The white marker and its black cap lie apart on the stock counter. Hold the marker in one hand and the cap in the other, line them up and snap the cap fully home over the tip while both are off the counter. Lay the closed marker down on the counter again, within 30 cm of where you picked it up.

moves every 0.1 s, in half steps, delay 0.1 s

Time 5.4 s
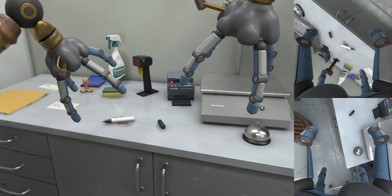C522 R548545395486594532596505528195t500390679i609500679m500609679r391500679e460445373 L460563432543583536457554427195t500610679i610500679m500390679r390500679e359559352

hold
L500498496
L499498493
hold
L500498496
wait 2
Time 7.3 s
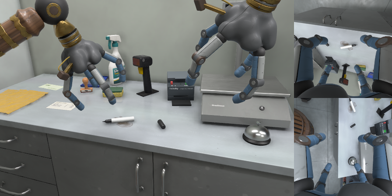C522 R544546399472588538585505552138t500417679i574500679m500574679r426500679e466446374 L463569442532591527418541459137t500583679i574500679m500426679r426500679e353545380

R492504507509486505500t500509500i488500500m500488500r512500500e521502503 L508514518502526513500t500491500i488500500m500512500r512500500
R493504505510486503500t500509500i495500500m500495500r505500500e521504503 L509514517502526513500t500491500i495500500m500505500r505500500
R491506504510486503500t500510500i495500500m500495500r505500500e520508502 L508512518501526514500t500490500i495500500m500505500r505500500
R489506508510486503500t500511500i496500500m500496500r504500500e520512502 L508512518501526514500t500488500
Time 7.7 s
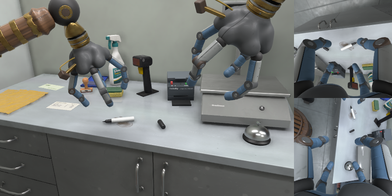C522 R541546401465584541579503561115t500429679i564500679m500564679r436500679e469446375 L465572446527594522408531478114t500571679i563500679m500437679r437500679e354537389

R489506508509486505500t500502499i495500499m500495499r505500499 L509514517500526512500t500498499i495500499m500505499r505500499
R490504506510488503500t500509498i483500496m500483496r517500496 L506514517500526512500t500491498i483500496m500517496r517500496
R490508506511488504500t500504500i499500500m500499500r501500500 L507516516500526512500t500499500i499500500m500501500r501500500
R489506508511486504500t500509499i492500499m500492499r508500499 L507516516500526512500t500490499i492500499m500508499r508500499
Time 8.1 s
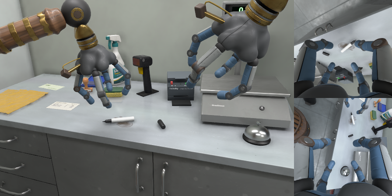C522 R538548404459580543572501569094t500439678i553500677m500553677r447500677e472448375 L466576451521596517402522498093t500561678i552500677m500448677r448500677e357530398

R488508509510486503500t500500501i507500502m500507502r493500502 L510516515500526512500t500500501i508500502m500492502r492500502
R488508509510488503500 L507516516500526512500
R489508508512488502500 L507518516499528511500
R489510508512488502500i503500500m500503500r497500500 L508520514499528511500t500501500
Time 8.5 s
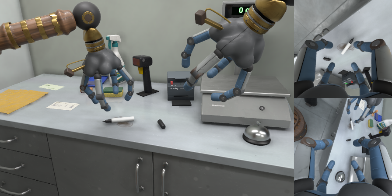C522 R535550407452576544565497576097t500441679i558500679m500558679r442500679e475451375 L468581455515598513402513518097t500559679i558500679m500442679r442500679e361524404

R488512509511488504500 L508518511499528511500
R486510508511488504500 L506518510497528510500e530470524
R486510508512488502500 L507520513497526510500e531470522
R485512510512488502500 L508520511498526508500
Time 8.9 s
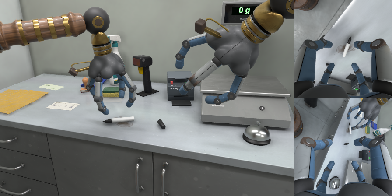C522 R532552409446571546557491581099t500441679i559500679m500559679r441500679e477454375 L469586458509599508408506539099t500560679i559500679m500441679r441500679e366519409

R485512510512490502500 L507522508498528508500
R488512509512490502500 L505522507497526510500
R487512511512488502500 L505522507495520509500
R485514510512488502500e519516499 L506522506494512506500
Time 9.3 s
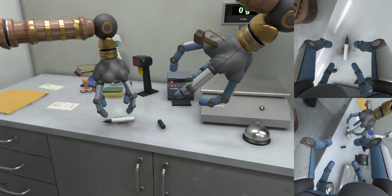C522 R529555412441566547550484585099t500441679i559500679m500559679r441500679e479457375 L470591460504600503418501557099t500560679i559500679m500441679r441500679e372514412

R486512508511492501500 L505518503497504505500
R491508504509494500500 L502512501497500505500
L501506498
R498500499
